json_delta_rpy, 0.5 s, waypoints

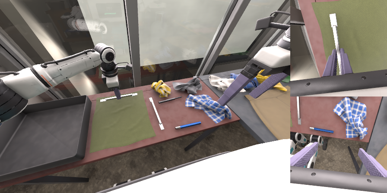R 277 -390 1023, 0 0 -100, 0 -100 0, 128. L 552 39 849, 4 0 -100, -100 0 -4, 11. Base. Head -14 49. Camera 146 -19 1278, 64 -16 -75, -25 -97 0

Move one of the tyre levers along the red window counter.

{"right": {"position": {"x": 0.0, "y": -0.7, "z": -0.1}}, "left": {"position": {"x": -34.9, "y": 0.6, "z": -22.0}, "rotation": {"roll": -0.1, "pitch": 0.5, "yaw": -1.0}, "grip": 0.00}, "head": {"pan": -0.7, "tilt": -0.4}}
